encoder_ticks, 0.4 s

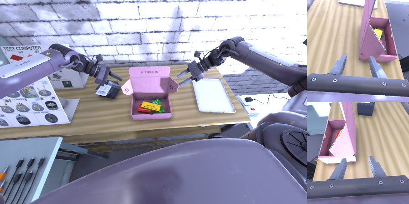R joints 83 78 -88 90 -61 41 34, 506 -317 170, 17 73 -66, 97 -23 0, 55. L joints 97 26 -111 63 -45 55 42, 595 34 170, -18 -72 -67, -97 25 0, 55. Torso joints 760. Base. Head -18 56. Camera 124 -24 609, 53 -17 -83, -31 -95 0
2993,2933,1050,3067,1358,2518,2436,55,3148,2339,783,2762,1531,2673,2525,55,760,0,0,2048,1844,2685

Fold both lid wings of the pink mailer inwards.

2989,2937,1055,3083,1367,2508,2451,55,3144,2341,791,2771,1531,2664,2530,55,760,0,0,2048,1844,2685
